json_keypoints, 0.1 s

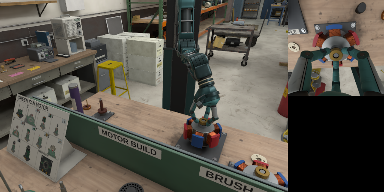R 514 108 899, 0 0 -100, -81 -59 0, 36, tips 0 -26 152, 23 13 153, -23 13 153. Base. Camera 1219 -12 1383, -87 -17 -47, -17 98 -3
{"arm": {"points": [513.5, 107.9, 1018.8, 536.2, 124.4, 898.8, 490.9, 91.5, 898.8], "thumb": [0.0, -26.1, 152.1], "index": [22.6, 13.0, 153.2], "middle": [-23.1, 13.3, 153.0]}, "base": [0.0, 0.0, 0.000]}

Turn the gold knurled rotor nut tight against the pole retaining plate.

{"arm": {"points": [514.5, 108.3, 1017.7, 528.0, 134.8, 897.7, 501.0, 81.8, 897.7], "thumb": [0.0, -29.1, 152.1], "index": [23.6, 14.0, 152.2], "middle": [-25.1, 14.3, 152.0]}, "base": [0.2, 0.0, 0.000]}
